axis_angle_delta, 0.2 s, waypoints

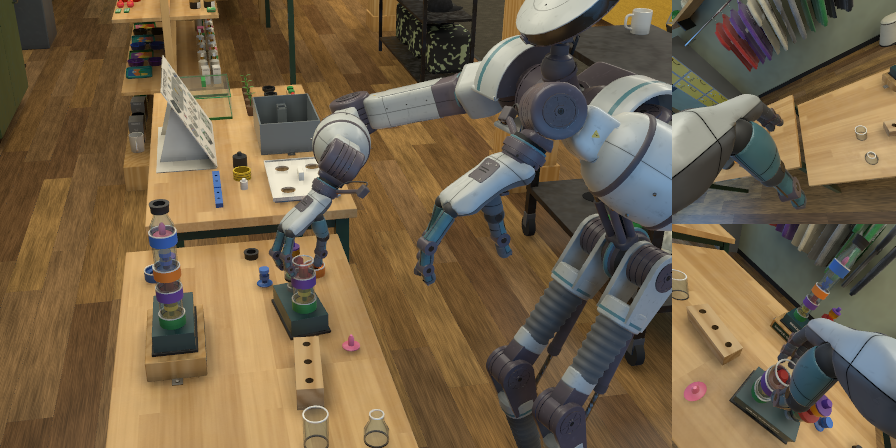R 659 -177 170, 0 2 -100, 100 5 0, 50, tips 21 22 153, 35 92 155, 8 92 154. L 662 458 503, 1 0 -100, -100 0 -1, 119, tips 22 14 152, 30 -130 154, 6 -130 154. Base. Camera 1312 1373 1123, -38 -81 -45, -90 43 -1

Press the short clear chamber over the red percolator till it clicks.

right position: 0.0 0.0 0.9; gripper: 7.1; thumb: 0.1 -1.0 0.0; index: -0.1 1.3 0.0; middle: 0.1 1.4 0.0
left position: 0.0 0.0 -0.1
base: 0.0 0.0 0.0
